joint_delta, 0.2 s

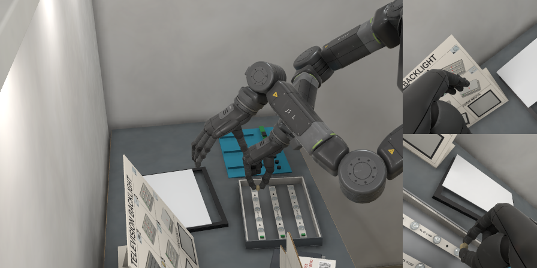R joints 48 33 -79 108 15 -80 80, 446 -94 864, 3 0 -100, 100 -7 3, 1, tips 16 35 124, 17 56 125, 7 45 63, -10 42 56, -22 41 51. L joints 58 15 -47 94 25 -97 47, 554 64 1053, 0 0 -100, -100 0 0, 96, tips 15 12 123, 21 -106 124, 4 -106 125, -13 -107 122, -28 -104 102. Torso joints 383. Base. Camera 685 1439 1827, -5 -89 -46, -99 9 -5

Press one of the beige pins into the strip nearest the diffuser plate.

R488468489454472518511499t502515495i502485494m500499500r500499501l500500500 L499500500501500500500500 B500500500
